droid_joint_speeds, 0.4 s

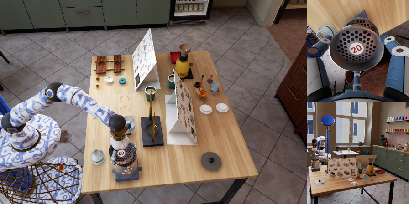R joints -7 49 -48 65 35 80 23, 603 -172 997, 0 0 -100, 50 -86 0, 119, tips 0 -72 147, 58 30 148, -58 29 147. Torso joints 511. Base. Camera 683 -789 2106, 8 64 -76, 100 -9 2

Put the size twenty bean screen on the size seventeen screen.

[0.01, 0.03, 0.02, 0.02, 0.01, -0.05, -0.01, 0.27, 0.000, 0.000, 0.000, 0.000, 0.000, 0.000, 0.000, 0.000, 0.000, 0.000, 0.000, 0.000, 0.000]
